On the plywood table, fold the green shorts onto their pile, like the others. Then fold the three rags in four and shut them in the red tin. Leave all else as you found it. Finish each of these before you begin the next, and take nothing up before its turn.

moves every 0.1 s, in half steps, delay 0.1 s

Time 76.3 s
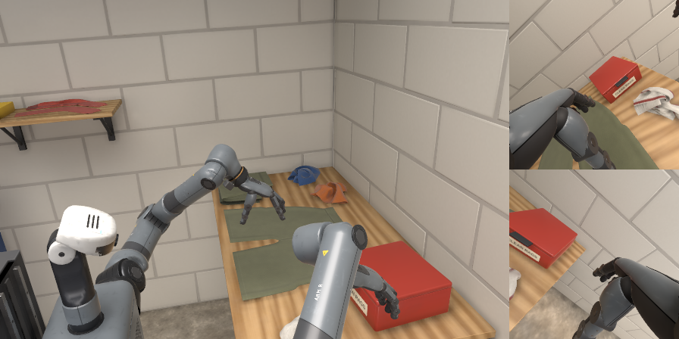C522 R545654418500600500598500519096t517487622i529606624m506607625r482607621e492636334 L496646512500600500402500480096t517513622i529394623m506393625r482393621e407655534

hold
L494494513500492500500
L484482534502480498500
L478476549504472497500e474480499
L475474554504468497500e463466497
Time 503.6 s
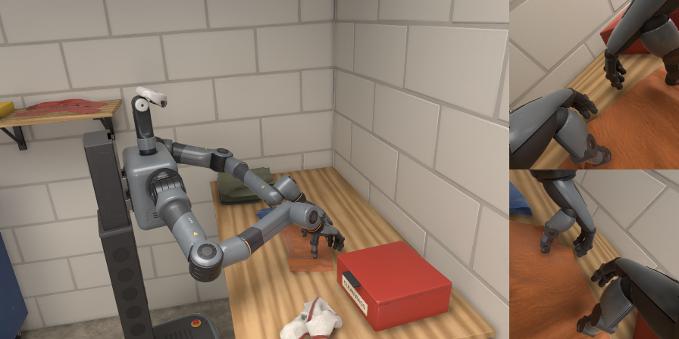C522 R548703550501600503576497565066t517507624i527589625m506591625r483591621e454662484 L546704584502600497400503504057t517490624i527418625m506417625r484416621e454649650

R501488490500470498500t500496500i500501500m500499500 L488494516500480500500t500490500i499512500m500512500r501512500
R501490490500470498500 L488494516500480500500t500491500i499512500m500512500r501512500
R501490492500470498500 L488494516500478500500t500491500i499512500m500512500r501513499
R501488492500472500500 L488494516500480500500t500491500i499510500m500511500r501512499
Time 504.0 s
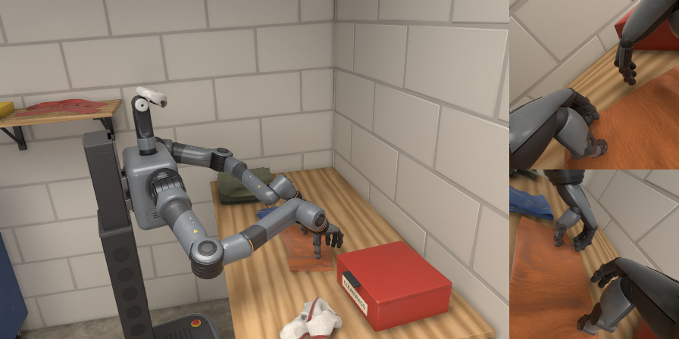C522 R548701548502600503560496580069t517504624i527589625m506590625r483591621e456660484 L543703588503600497401503488031t517479624i525432625m506431625r485430621e454649653

R501488492500472500500 L486494518500480500500t500490500i500505500m500505500r501506500
R499490492498470498500 L486496518502480500500t500498500i500501500m500501500r500504500
R499492494498470498500 L488498514502478500500t500491497i499507498m500504498r500502500e502496500
R501496494500470500500 L489502512502476500500t500498500i500502500m500503500e499498496
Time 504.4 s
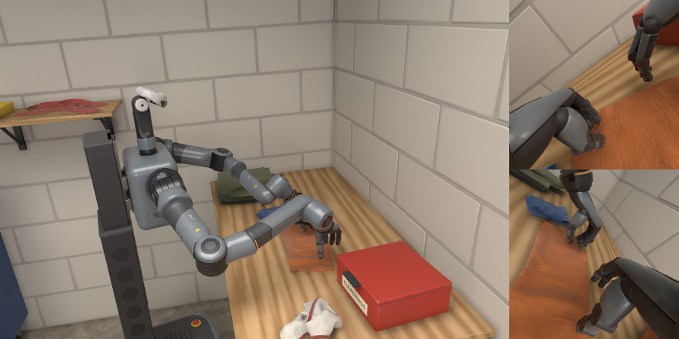C522 R548698546502600503540496591070t517503624i527590625m506590625r483591621e459659486 L540702591504600498404504473018t517472623i525438624m506437624r486438621e454650654

R501498494500470500500 L491504511500476500500t500495499i500502499m500501499e501502492
R501498494500470500500 L491506511500476500500t501484495i499507497m500504498
R499498496500472500500 L489504512502476500500t500499501i500499501m500500501
R499496496500472500500 L489504512502476498500t500495499i500502500m500502500
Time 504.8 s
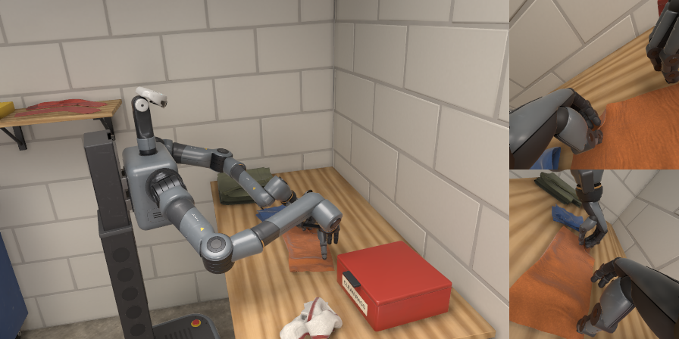C522 R549698545501600504519496598070t517503624i527590625m506590625r483591621e464660489 L538703594505600499410504456001t518460621i524444623m506441623r486439621e454650652

R499496494498470500500 L489504512502476498500t499507503i500495502m500498501
R499498496498470502500 L489504512502476500500
R501498496500472502500 L489504512500476500500
R501496496500474500500 L491504511500478500500
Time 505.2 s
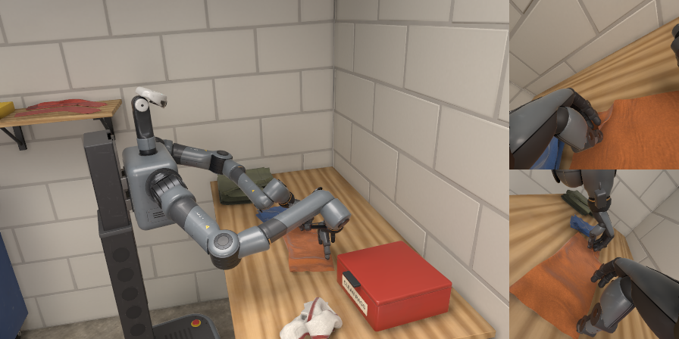C522 R549697544500600504497496600070t517503624i527590625m506590625r483591621e469659493 L536704596506600501420505440010t517466623i525440624m506439624r486439621e454652650

R500498498500482500500 L495502507502486500500t500501500
hold
L498498500500500500500
hold
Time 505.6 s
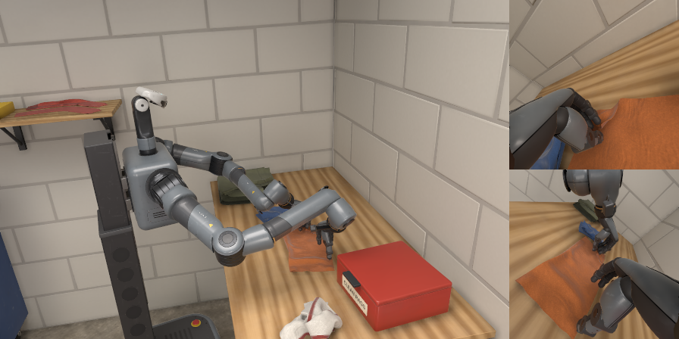C522 R548697543499600504489496599070t517503624i527590625m506590625r483591621e471659495 L536704597506600502424506436011t516467623i525439625m506439624r486439621e453652649

L500500500
L502504502500502500500
L509514509500516500500
L514526516500528500500
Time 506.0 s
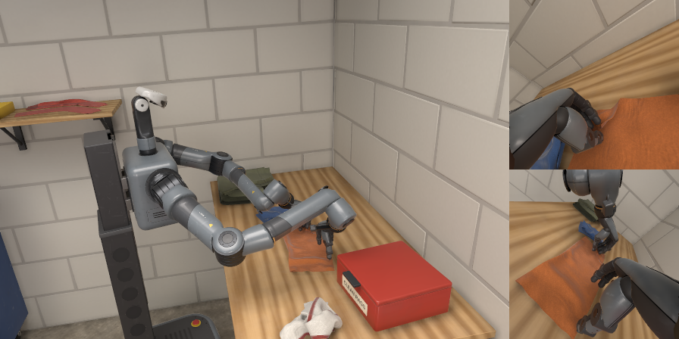C522 R549697543499600504489496599070t517503624i527590625m506590625r483591621e471659495 L536705598506600502421506439011t516467623i525439625m506439624r486439621e453653651

L510528515500520500500e497502525
L503522506500508498500
L500512500
L500512500i500499500
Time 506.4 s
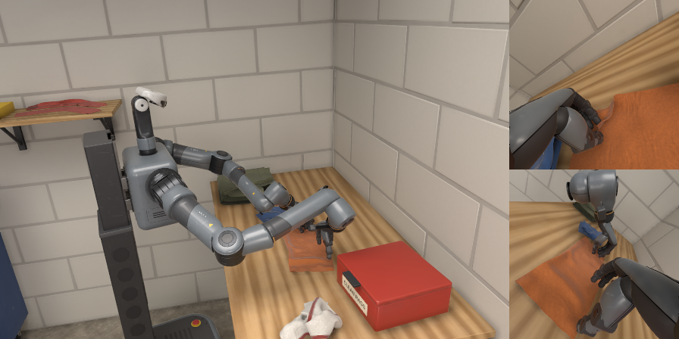C522 R548697543500600504489496599070t517503624i527590625m506590625r483591621e471659495 L538709599507600501415507447011t516467623i525439625m506439624r486439621e453653654

hold
hold
L503512504500500502500t502505501i500496501m500497501r500497500
L507512505498500502500t502512500i501489500m500491500r499491500
